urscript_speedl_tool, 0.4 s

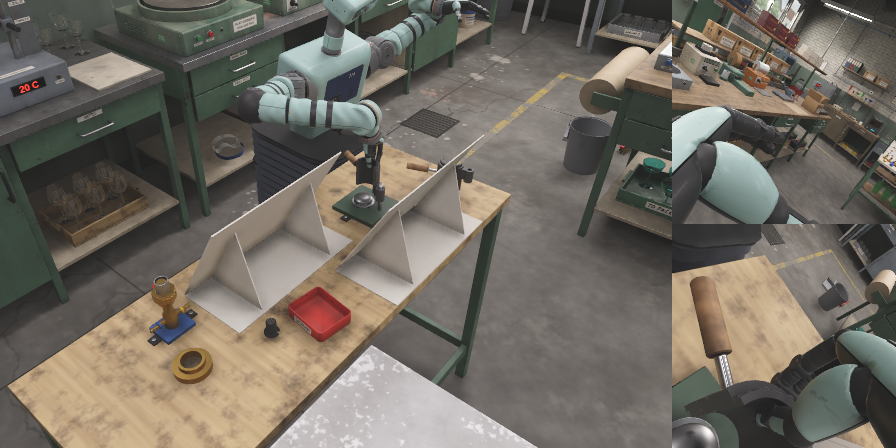R 100 879 1394, -3 99 -11, 50 11 86, 5, tips 16 29 104, 19 46 106, 6 46 105. L 432 610 1836, 38 20 -90, -92 6 -38, 81, tips 13 10 103, 18 -89 104, 3 -89 105. Base. Camera 1000, 0 62 79, 100 0 0

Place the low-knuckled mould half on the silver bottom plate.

speedl(in_tool([0.000, 0.004, 0.023, 0.01, -0.01, 0.03]), a=5) # right
rq_move(255) # right
set_thumb([0.000, 0.000, 0.000]) # right
set_index([0.000, 0.000, 0.000]) # right
set_middle([0.000, 0.000, 0.000]) # right
speedl(in_tool([0.000, 0.000, 0.000, 0.00, 0.00, 0.00]), a=5) # left
rq_move(0) # left
set_thumb([0.000, 0.000, 0.000]) # left
set_index([0.000, 0.000, 0.000]) # left
set_middle([0.000, 0.000, 0.000]) # left
set_base([0.000, 0.000, 0.000])
